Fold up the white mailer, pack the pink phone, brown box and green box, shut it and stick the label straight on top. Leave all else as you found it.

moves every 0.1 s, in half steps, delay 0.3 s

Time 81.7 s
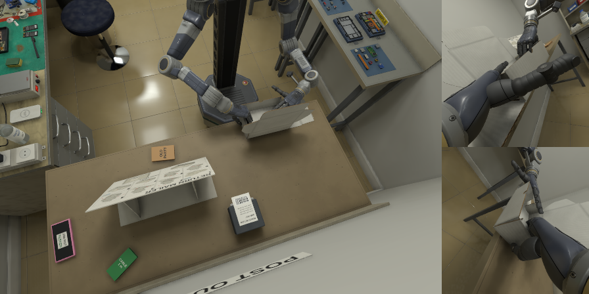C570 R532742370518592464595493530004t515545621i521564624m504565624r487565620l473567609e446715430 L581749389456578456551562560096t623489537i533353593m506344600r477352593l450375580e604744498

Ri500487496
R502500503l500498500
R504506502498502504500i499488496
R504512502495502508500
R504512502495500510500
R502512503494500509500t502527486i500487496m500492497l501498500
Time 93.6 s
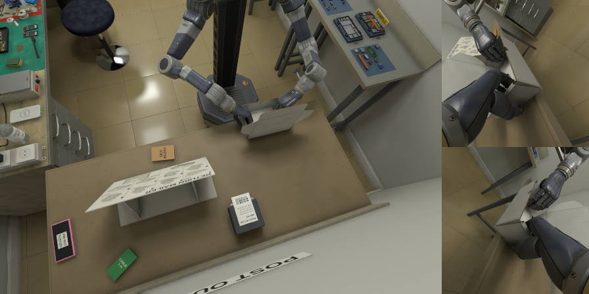C570 R532743370512591460596501529004t515545623i521563624m505563625r487563620l473563609e447714429 L584743386507593463596503527041t515477625i521420625m504422625r487429622l472425610e623726476

Lt502477492i500514498m500508498
Lt504465485i499521496m500512497
Lt504466484i499518496
Rt503526486m500493497r501495498l500501500 L491498501499502503500t504467485i499514497m500507499r500505499l500503500
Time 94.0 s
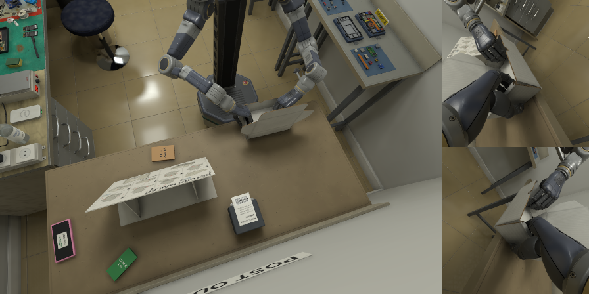C570 R532743370511591460596501529004t515545623i521563624m504563625r487563620l473563609e447714429 L585743386507593463596503527037t515474625i521420625m504422625r487428622l472428610e623726476

Li500513497m500506499l500504500
L487498499i500513497m501506499r500505499l500505500
Lt504470485r500504499
L487498499499502503500
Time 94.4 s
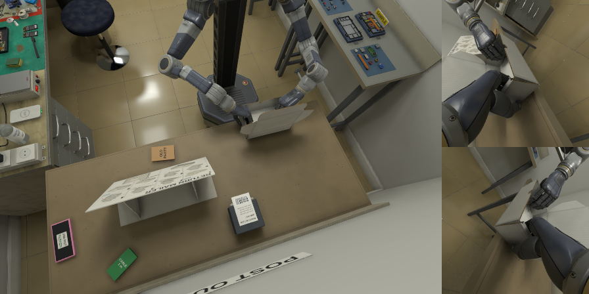C570 R532743370511591460596501529004t515544623i521563624m504563624r487562620l473563609e447714429 L586743386508593463596503528017t515465622i520432624m504432623r487429621l473425610e623726476

L488496500499502506500i500508498m500503499r500503500
L489496502497502507500t504472486r500501500
L492496503497502507500t504470486i500511497m500506499r500502500l500503499
L492496503500502507500m500507498r501503500
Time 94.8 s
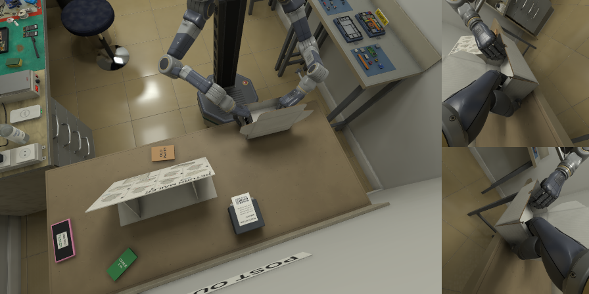C570 R532743370511591460596501529004t515544623i521563624m504563624r488562620l473564609e446714429 L587743385507593463596504528010t516461622i521437623m505436623r487435620l473430610e623726476

L491496501500502507500i499511496m500507498l500504500
L491496501497502507500r500503499
L492496503497500507500r500504499
L494496502500500507500l500502500
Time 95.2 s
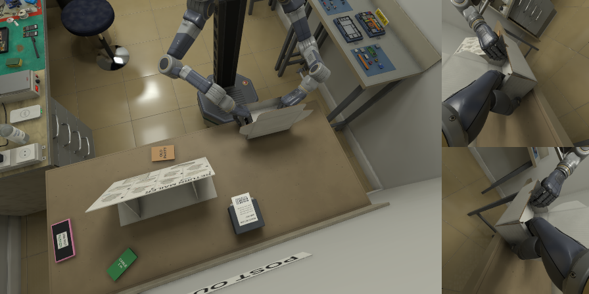C570 R532743370511591460596501529004t515544623i521563624m504563624r488562620l473564609e446714429 L588742386503592462596508527004t516457621i521439623m504438623r488436621l473433609e623727477

L496496500500500507500m500507497l500503499
hold
hold
L494498502498500501500r500505498
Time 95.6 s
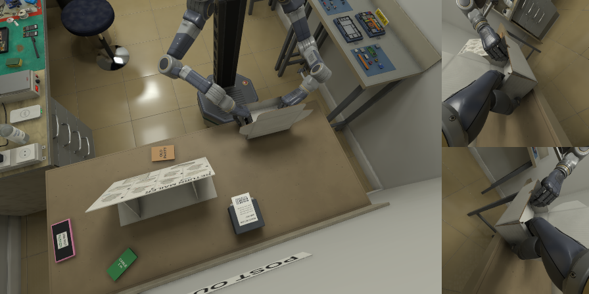C570 R532743370511591460596501529004t515544623i521563624m504563624r488562620l473564609e446714429 L588742386500592461596512527004t515457622i521439623m504438624r488436621l472434610e623728478

L494500502499500498500
L493504500500500493500t504474487
L493508500499500487500l501502500
L491510501499500484500l501502500
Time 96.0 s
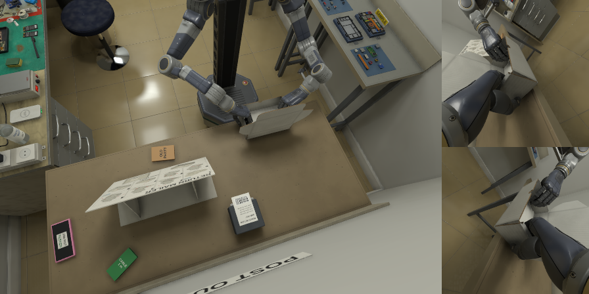C570 R532743370511591460596501529004t515544623i521563624m504563624r488562620l473564609e446714429 L588742386499592461596512526004t515457622i521439623m504438623r487436621l472434609e623728479

L489512502499500484500
L491508501500500488500l500501500
hold
L493508500
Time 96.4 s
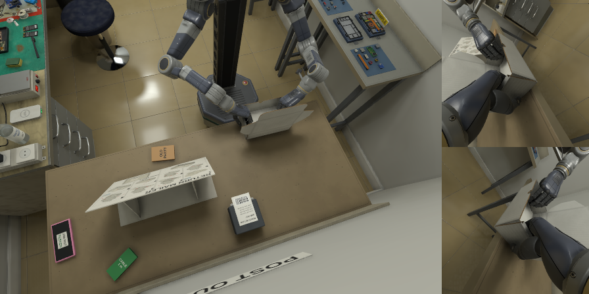C570 R532743370511591460596501529004t515544623i521563624m504563624r487562620l473564609e447714429 L588744386509592461596502526004t515457622i520439623m504438623r487438620l473436609e623727478

Ll499499500
hold
R503504501 L494500499
R503494498 L495490496
R508492476 L500488477500498500500
R517494452500498500500e530472465 L506490454
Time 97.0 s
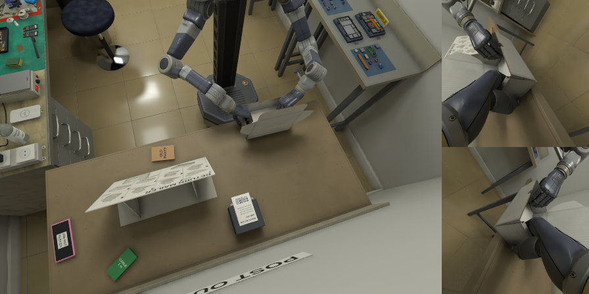C570 R532743370511591460596501529004t515544623i521563624m504563624r487562620l473564609e447714429 L588744386512591461596499527004t515457622i520439623m504438623r487438620l472436609e623727477

R522496437 L512494440500498500500i500512496m501509497l500502500
R523496431500498500500i500488496r500496499l500499500 L512496436498498501500
R522500437500498500500 L511500439498498501500
R520500442499498498500 L511500446498498501500
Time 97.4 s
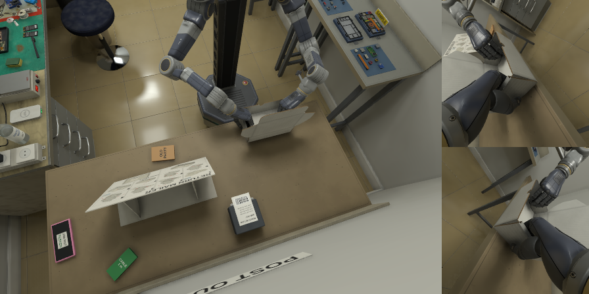C570 R533743364510591461595502530004t515544623i521563624m504563624r488562620l473564609e450710425 L589742380513591462596498528004t516457622i520439623m504438623r487438620l472436609e623723473

R514500463499498498500 L504498465
R507498489 L497498488
hold
hold
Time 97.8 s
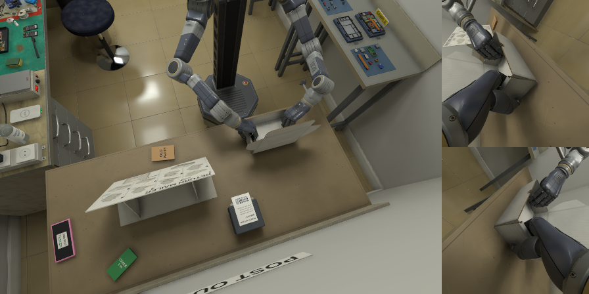C570 R538743350511592461595502531004t515544623i522563624m504563624r487562620l473563609e460705417 L593743367513592462596498529004t516457622i521439623m505439623r487438620l472438609e621716464

R506498506501500497500t502524488i499490496l500501500 L496496500498498501500t502476488i499511496l500501500
R508496505t501511496i500495499m500497499r500498499 L494496499498498504500t501489496i500505499m500504499r500501500
R509496506501502497500t500499500i500501500m500501500r500501500 L493496500t500501500i500499500m500499500r500499500l500499500e503496498
R510494508501502494500t500499500i500502500m500502500r500502500l500501500 L491496501498502504500t500501500i500498500m500498500r500498500l500498500
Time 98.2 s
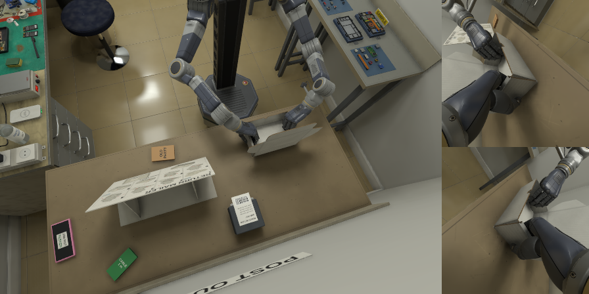C570 R538743348511591461595502532004t515544623i522563624m504563624r487562620l473563609e462704416 L593743365513591462596498529004t516458622i521439623m505439623r487438620l472438609e621715462

R510494508t500499499i500504500m500504500r500504500l500503500 L492494503498502504500t500501499i500496500m500496500r500496500l500496500
R509496506500502496500t500500499i500505500m500505500r500504500l500504500 L494496502499500506500t500500499i500495500m500495500r500496500l500495500
R509496506501502497500t500489500i500508501m500507501r500507501l500507500 L494496502t500508500i500493501m500494501r500494501l500493500
R506490506502502496500t500487500i500505501m500503501r500505501 L494490502498500504500t500511500m500497501r500497501l500494500
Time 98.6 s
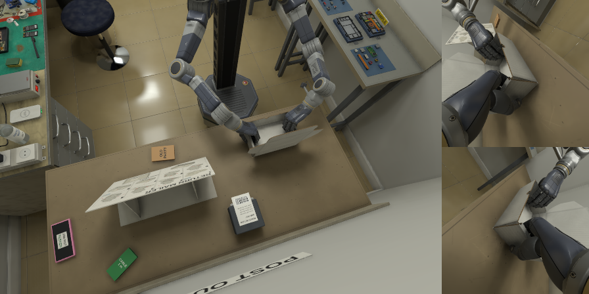C570 R539742348513591462595500531009t515539624i522564624m504564624r487563620l473564609e462705416 L593742365512591461596500530009t516463624i521438623m505438624r487437620l472437609e622715463

R503462508501500497500t501486500i500501501m500500501r500502501e494482494 L496462505t500511500i500498501m500498501r500498501
R496434509497500499500t500494500i500497500m500499500e486470490 L498432508t500506501i500500501
R494420509t500499500e488464489 L499418510497500499500t500501501m499499501r500499500
R490424504t500502500i499499500 L504424510
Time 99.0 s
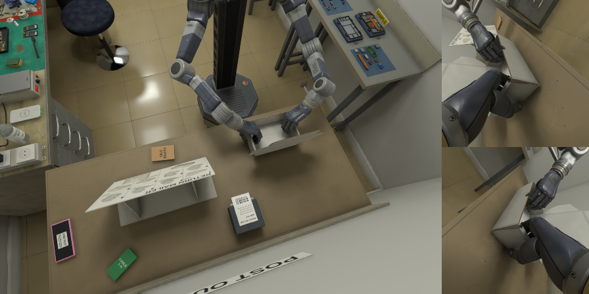C570 R541741349515591462595497530027t515529624i522571625m504570625r487570621l473571609e462705416 L592741365509591460596503529024t516471624i521431624m505432624r487431621l473430609e622715463

R480448487497500502500 L524448501500500496500
R470474474496500505500 L542474495503500493500
R478492481499500506500 L531492497
R492498495
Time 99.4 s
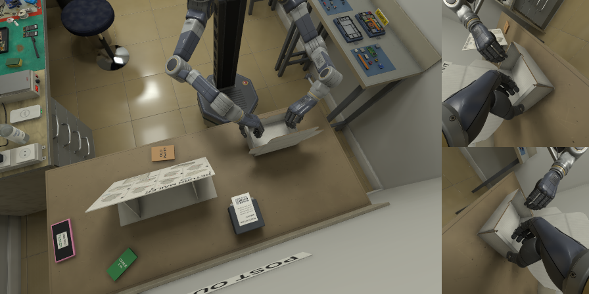C570 R540726350515591461595497530031t515523624i521569625m504569625r487570621l473572609e459698414 L592726366509591459595504530030t515476625i521431625m504431626r487430621l473428609e624710461

R499498503 L500498504499500498500
hold
R499498503
hold
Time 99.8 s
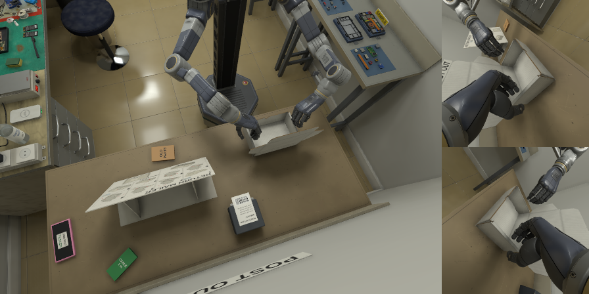C570 R536723346513591460595500530030t515524624i521569625m504569625r487570621l473572609e459695413 L598723365512591460596501530030t516476625i521431625m504431626r487430621l473428609e626706460

L500500500
R500508504 L501508502
R500520507500502500500 L500520504
R500524507 L502526506500502500500
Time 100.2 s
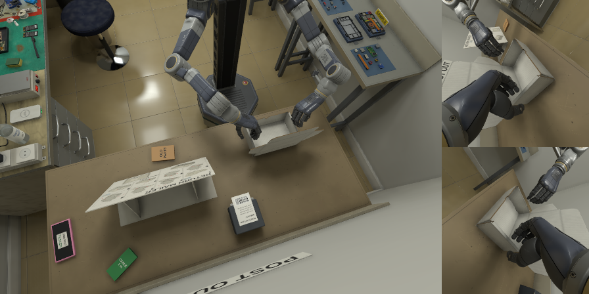C570 R535722346512591460595500530030t515524624i521569625m504569625r487570621l473572609e459695413 L598722365512591460596500530030t516476625i521431625m504431626r487430621l473428609e626706460

R500518504 L500518504
R500514504 L500514504i500499500
R499514503 L501518502
R498516501i501501501 L501518502
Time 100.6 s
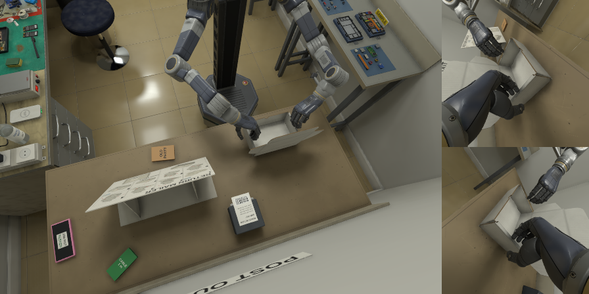C570 R536726347512591460596500529030t515524624i520569625m504569625r487570621l473572609e459697414 L598726366512591459596500529030t516476625i521432625m504431626r487430621l473428609e625708461

Li502498501
Ri502502501
hold
Ri502503501
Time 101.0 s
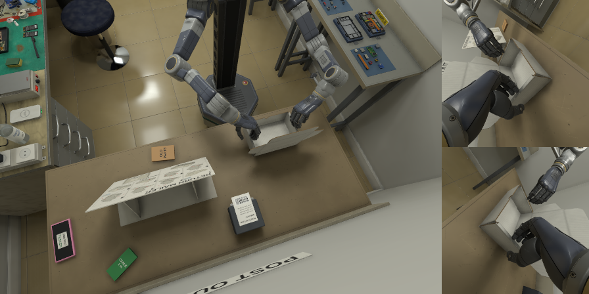C570 R536727347513590459596499529029t515524624i520568625m504569625r487570621l473572609e459699415 L598726366511590458596501529029t516476625i520432624m504431626r487430621l473428609e625709461

Ri503503501 L503518501i502497502
hold
Li502496502
R498510501t500494500i502509501m500506500r500506501l500506500 L503514501
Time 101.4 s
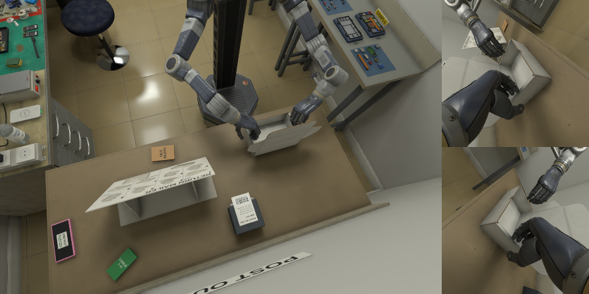C570 R536727347514590459596499529029t515524624i520568625m504569625r487570621l473572609e459699415 L598726366511590458596502529029t516476625i520432625m504431626r487430621l473428609e625709461

R494488506t500486500i503520500m500514500r500514501l500512500e493486497 L503490505i502495501
R492456510t500479500i503530499m500518501r501516501l500520499e490472495 L503462512
R490416514t500475500i500527498m500522501r500522500l500522495e491456489 L502422518i501498500
R490396518t500482500i498514500m500519500r500517499l500515495e493446488 L499394522i499502500
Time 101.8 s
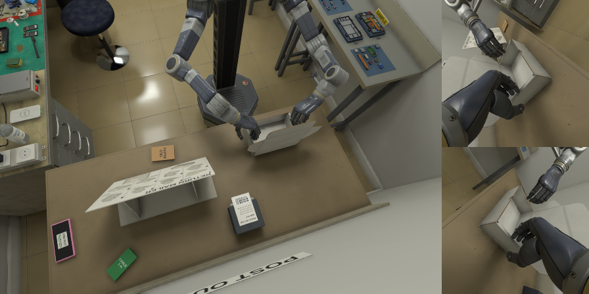C570 R536727347513591460596499529038t515521624i522574626m504573625r487573622l472576609e459698415 L598726366511590459596501529030t516476625i521432626m504431626r487430621l473428609e625709461

R494390513t500489499i497503500r500513499l500507496 L498390515i499503499
R498392504i498498501 L499392506i499502499
R500394500r500503500 L500394500e501422471
R500394500 L500394500e500420477
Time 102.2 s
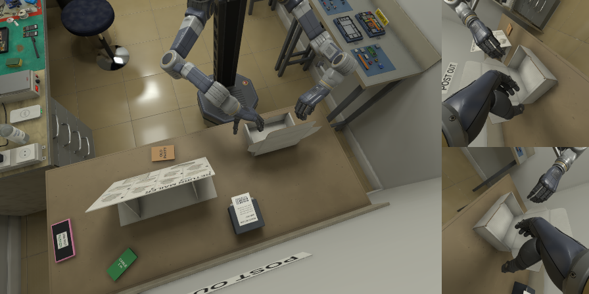C570 R534709349512591459596500529092t515494625i522604625m504599626r487598622l473598605e456690413 L598709369512591459596500529031t516476625i522429626m504431626r487430621l473428609e628702459

R500392504 L499394503
R500392504e526428496 L499392506
R499394503e533422496 L499392503
R499404503e537428498 L499404503
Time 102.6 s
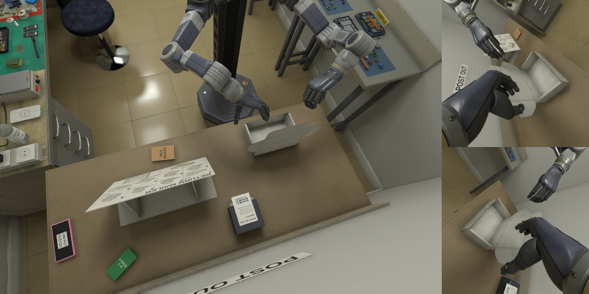C570 R533683349512591460596500529095t515492624i521602625m504601626r488602622l473598606e460673410 L598683369512591460596500529030t516476625i521431625m504431626r487430621l473428609e628682453

R502444503 L499444503
R501484502
R500500500
hold
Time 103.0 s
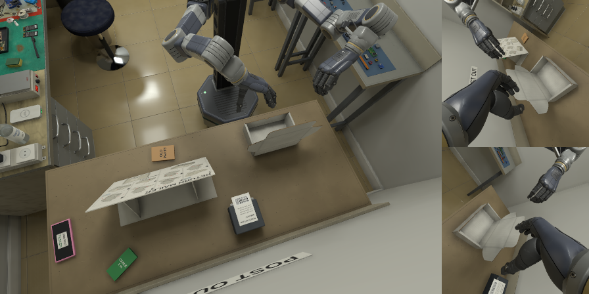C570 R533664350512591460596500529095t515492624i521602625m504601626r488602622l473598606e465660409 L598664369512591460596500529030t516476625i521431625m504431626r487430621l473428609e625668450

hold
L500498504
R499500506 L499498506
R497500507 L499498506
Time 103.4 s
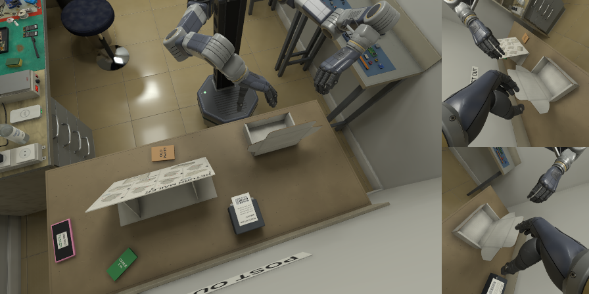C570 R534664349512591460596500529095t515492624i521602625m504601626r488602622l473598606e466659410 L598664369512591460596500529030t516476625i521431625m504431626r487430621l473428609e624667450

hold
R499498503
hold
hold
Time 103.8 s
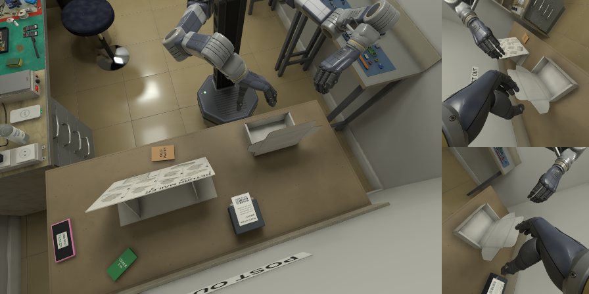C570 R533664350512591460596500529095t515492624i521602625m504601626r488602622l473598606e465659410 L598663369512591460596500529030t516476625i521431625m504431626r487430621l473428609e624667450

B501499500
B502495500
L499500503 B504489500
B507484500
B510479500
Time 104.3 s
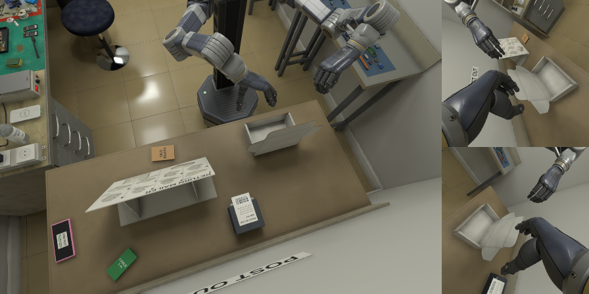C570 R533663350512591460596500529095t515492624i521602625m504601626r488602622l473598606e465659409 L598663369512591460596500529030t516476625i521431625m504431626r487430621l473428609e624667450

B512474500
B514469500
B516465500
B518461499
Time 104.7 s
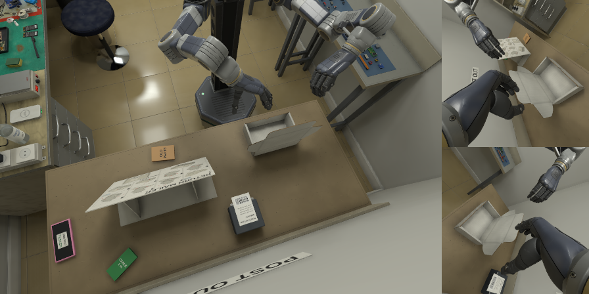C570 R528663345512591460596500529095t515492624i521602625m504601626r488602622l473598606e460659405 L593664365512591459596500529030t516476625i521431625m504431626r487430621l473428609e619667445

B520457499
B521453500
B523449500
B524446500
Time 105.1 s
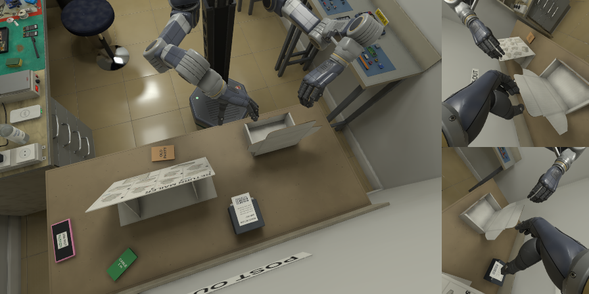C570 R516663334512591460596500529095t515492624i521602625m504601626r488602622l473598606e448659394 L581664354512591459596500529030t516476625i521431625m504431626r487430621l473428609e607667434

B526443500
B527440499
B528438499
B529437500
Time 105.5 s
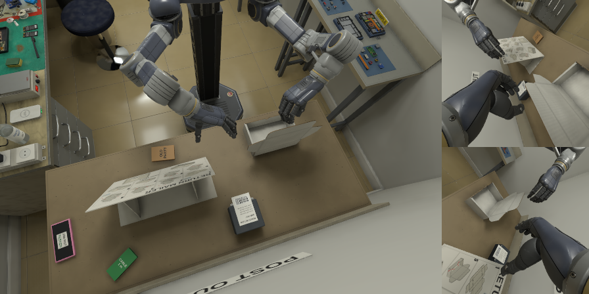C570 R497664318512591460596500529095t515492624i521602625m504601626r488602622l473598606e429659378 L562664337512591459596500529030t516476625i521431625m504431626r487430621l473428609e588667418

B529435500
B530434499
B530434499
B530434500
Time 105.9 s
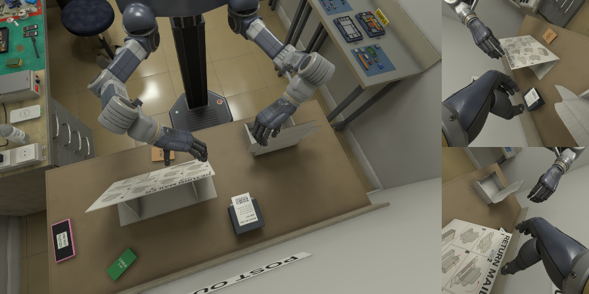C570 R474664298512591460596500529095t515492624i521602625m504601626r488602622l473598606e407659358 L539664317512591460596500528030t516476625i521431625m504431626r487430621l473428609e566667398

B530434500
B530434500
B529435499
B528437499
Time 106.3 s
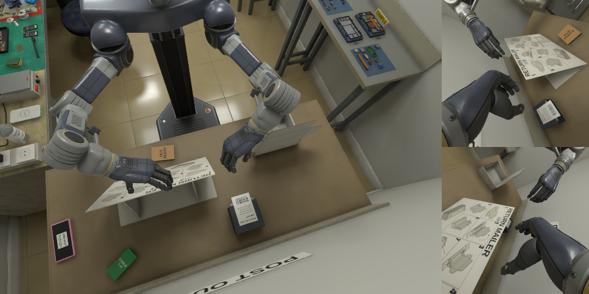C570 R450664277512591460596500529095t515492624i521602625m504601626r488602622l473598606e382659337 L515664296512591460596500528030t516476625i521431625m504431626r487430621l473428609e542667377

B528439500
B527441500
B525444500
B524447500
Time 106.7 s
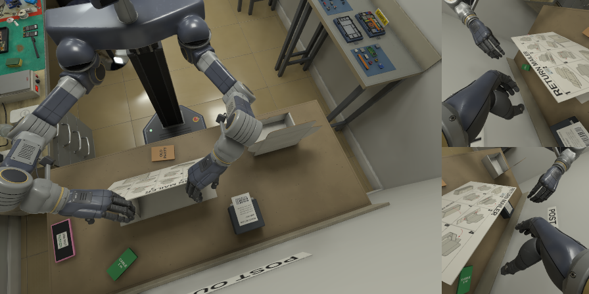C570 R423664254512591460596500528095t515492624i521602625m504601626r488602622l473598606e353659312 L488664273512591460596500528030t516476625i521431625m504431626r487430621l473428609e512667351

B523450500
B521453499
B519458499
B517462500
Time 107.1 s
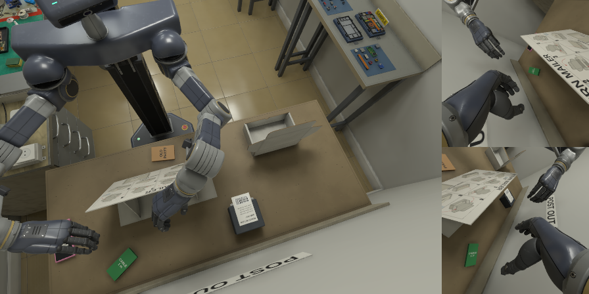C570 R405664238512591460596500528095t515492624i521602625m504601626r488602622l473598606e338659299 L470664257512591460596500528030t516476625i521431625m504431626r487430621l473428609e497667338

B515466500
B513470500
B511476500
B509481500
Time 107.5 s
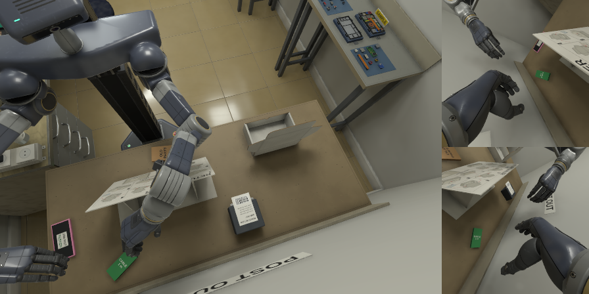C570 R387664223512591460596500528095t515492624i521602625m504601626r488602622l473598606e319659282 L452664242512591460596500528030t516476625i521431625m504431626r487430621l473428609e478667322

B507486500
B505490500
hold
hold
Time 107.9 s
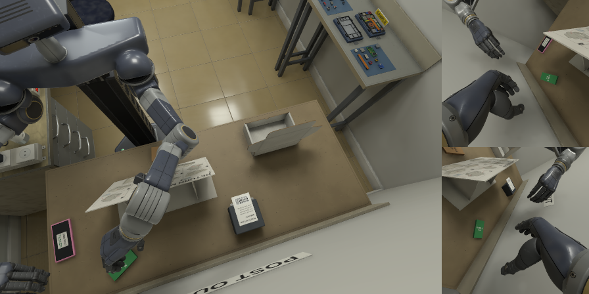C570 R379664216512591460596500528095t515492624i521602625m504601626r488602622l473598606e313659277 L445664235512591460596500528030t516476625i521431625m504431626r487430621l473428609e472667316

hold
hold
hold
hold
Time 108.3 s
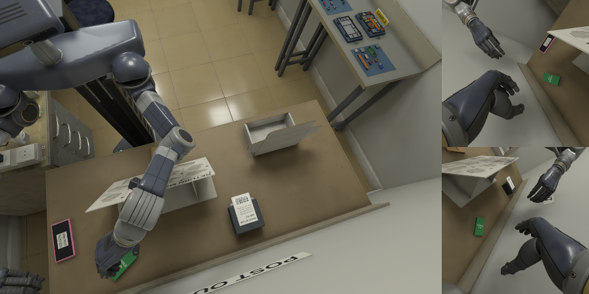C570 R377664214512591460596500528095t515492624i521602625m504601626r488602622l473598606e310659275 L443664233512591460596500528030t516476625i521431625m504431626r487430621l473428609e470667314

hold
hold
hold
R480542517507498503500
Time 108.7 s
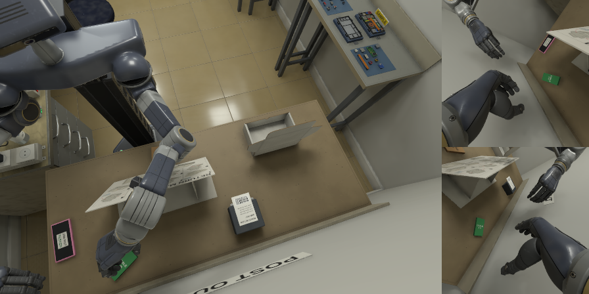C570 R378664215512591460596500528095t515492624i521602625m504601626r488602622l473598606e311659275 L443664234512591460596500528030t516476625i521431625m504431626r487430621l473428609e470667314

R459584528515496505500
R448602530518496505500
R449600532518496505500e454560513
R452600533519496507500
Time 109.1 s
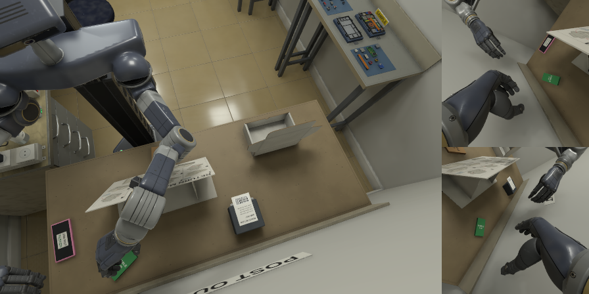C570 R375670217511592463596501529095t515492624i521602625m504601626r487602622l473598606e306666275 L443664234512591459596500528030t516476625i521431625m504431626r487430621l473428609e470667314

R452598533519496507500
R452598533519496507500
R452598533519496504500e473556521
R454600532519496504500e474548523
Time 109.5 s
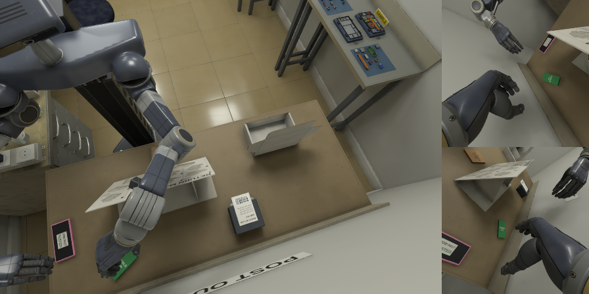C570 R365690223508596474595501532095t515492624i521602625m504601626r487602622l473598606e298676278 L443664233512591460596500528030t516476625i521431625m504431626r487430621l473428609e470667314

R452598533519496507500
R452598533517496508500
R457592529516496507500
R474556519
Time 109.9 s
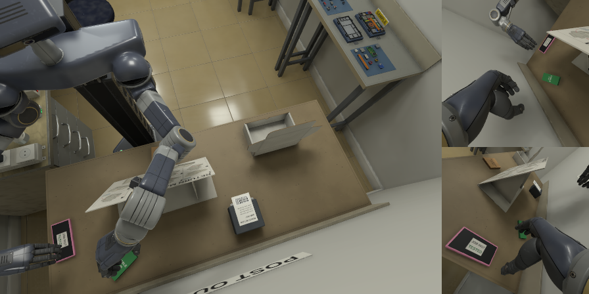C570 R354712230504599488594500535095t515492624i521602625m504601626r487602622l473598606e291689283 L443664234512591460596500528030t516476625i521431625m504431626r487430621l473428609e470667314

R491516508504500502500
hold
R502496503500500500500
R505498504
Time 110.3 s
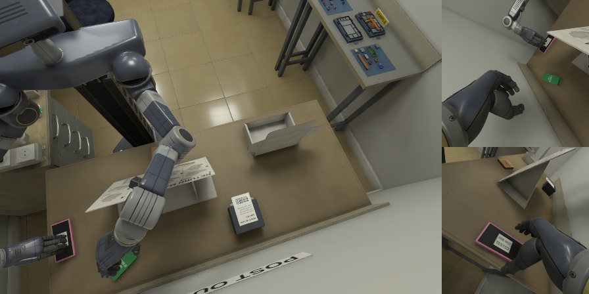C570 R345731236500600499593500537095t515492624i521602625m504601626r487602622l473598606e288698288 L443664234512591460596500528030t516476625i521431625m504431626r487430621l473428609e470667314

R515498512
R524498520
R520498516
hold
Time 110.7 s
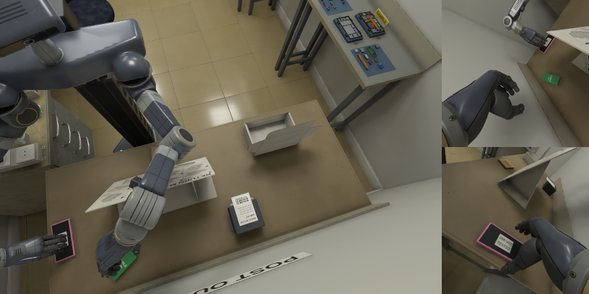C570 R346731236500600500593500537095t515492624i521602625m504601626r487602622l473598606e288698288 L443664234512591459596500528030t516476625i521431625m504431626r487430621l473428609e470667314

hold
hold
hold
hold
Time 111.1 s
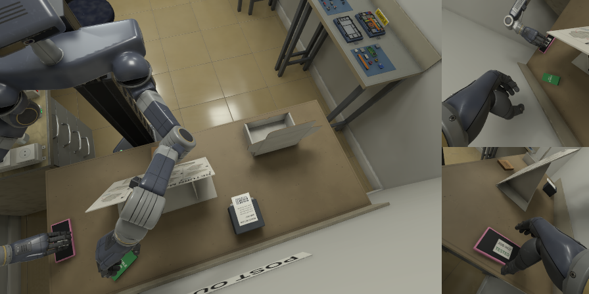C570 R349731238500600500593500537095t515492624i521602625m504601626r487602622l473598606e289700288 L443664234512591459596500528030t516476625i521431625m504431626r487430621l473428609e470667314

hold
R501498502
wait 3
R499526503t500507501i500495500m500496500r500495500l500494503e501506502
R499552503e502518506
R499556503t500506500i500496500m500496500r500495500l499495502e504522507
R501544502t500504500i500496500m500496500r500495500l499495501
R501530502t500503500i500496500m500495500r500495500l500495501
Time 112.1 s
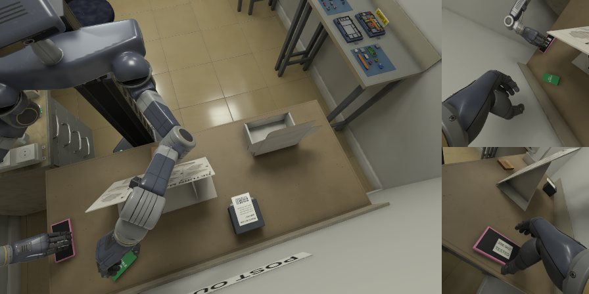C570 R349733238500600500593500537092t515493624i521600626m504600626r488601622l473596606e289700289 L443664234512591459596500528030t516476625i521431625m504431626r487430621l473428609e470667314

R502520503t500504500i500496500m500495500r500495500l500498500
R499508503t500504500i500497500m500495500r500495500l499501499
Rt500501500i500496500m500495500r500495500l499503498
Rt500498500m500495500r500495500l499503498
